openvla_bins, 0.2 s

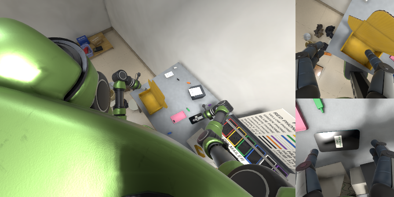R 480 165 943, 1 36 93, 92 -36 13, 126, tips 0 -77 144, 12 72 146, -12 72 146. L -65 -102 856, 21 -1 98, 86 47 -18, 104, tips 0 61 146, 12 -60 147, -12 -60 146. Base. Head 30 69. Camera 1815, 0 -36 -93

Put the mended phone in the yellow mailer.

121 127 120 128 128 128 255 128 128 128 128 128 128 128 128 128 128 128 128 128 128 128 211 128 128 128 128 128 128 128 128 128 128 128 128 128 128
